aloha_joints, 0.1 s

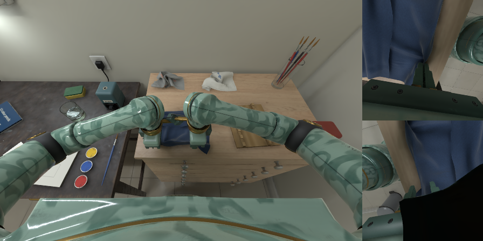R joints 56 21 -73 116 104 -133 43, 352 -51 854, -1 0 -100, 100 0 -1, 36. L joints 49 27 -67 120 101 -135 38, 353 92 842, 0 1 -100, -100 0 0, 2. Torso joints 318. Base. Head 0 58. Camera 143 0 1339, 53 0 -85, 0 -100 0
[0.863, 0.479, -1.172, 2.090, 1.764, -2.359, 0.661, 0.02, 0.982, 0.375, -1.274, 2.028, 1.810, -2.316, 0.748, 0.32, 0.318, 0.000, 0.000, 0.000, 0.001, 1.013]

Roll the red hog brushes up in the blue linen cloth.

[0.863, 0.479, -1.172, 2.090, 1.764, -2.359, 0.661, 0.03, 0.941, 0.372, -1.267, 2.006, 1.752, -2.296, 0.703, 0.32, 0.318, 0.000, 0.000, 0.000, 0.001, 1.013]
